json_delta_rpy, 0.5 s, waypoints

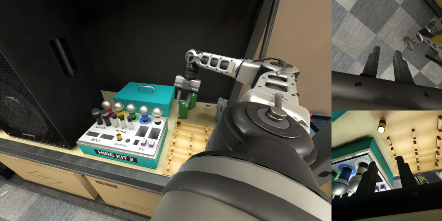R 289 -558 1003, 5 28 -96, -98 -19 -10, 36. L 262 421 1051, 19 -18 -97, -69 -73 0, 26. Base. Head -58 37. Camera 86 -74 1341, 42 -68 -60, -85 -53 0

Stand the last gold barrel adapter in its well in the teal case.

{"right": {"position": {"x": 15.1, "y": -30.9, "z": -59.4}, "rotation": {"roll": -1.2, "pitch": 5.5, "yaw": -13.9}}, "left": {"position": {"x": 0.3, "y": 0.0, "z": 0.1}, "rotation": {"roll": 0.0, "pitch": 0.1, "yaw": 0.0}}, "head": {"pan": 0.1, "tilt": 0.0}}
